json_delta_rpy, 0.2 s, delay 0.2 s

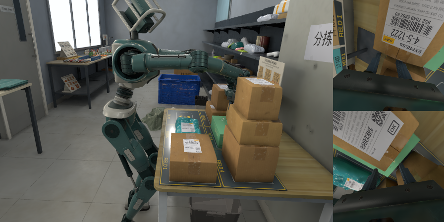R 592 -131 905, -3 -2 -100, 74 -67 -1, 57. L 661 75 898, 37 5 -93, -93 -5 -37, 44. Base. Camera 256 -1244 1307, -3 94 -34, 100 4 3

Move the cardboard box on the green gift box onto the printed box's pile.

{"right": {"position": {"x": 5.4, "y": 8.0, "z": -0.9}}, "left": {"position": {"x": -0.9, "y": -9.9, "z": -1.2}}}
